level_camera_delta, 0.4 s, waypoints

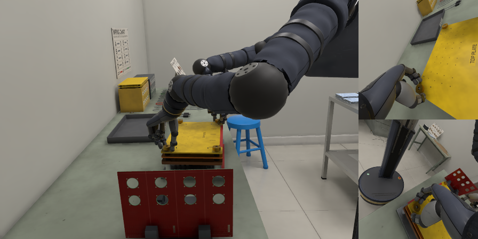R 137 339 1098, 0 100 0, 39 0 -92, 32, tips 14 23 124, 24 70 125, 6 70 125, -10 40 66, -21 39 59. L -55 339 847, 1 100 0, 67 -1 -74, 30, tips 16 -24 124, 24 -70 125, 6 -70 125, -10 -40 66, -21 -39 60. Base. Camera 448, -1 29 96, 100 5 0

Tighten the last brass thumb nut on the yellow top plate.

R499499500501401500493t501504500i500496500m500497500r500500500l500500500 L498499500499400501493t499496500i500505500m500504500r500500500l500500500 B500500500
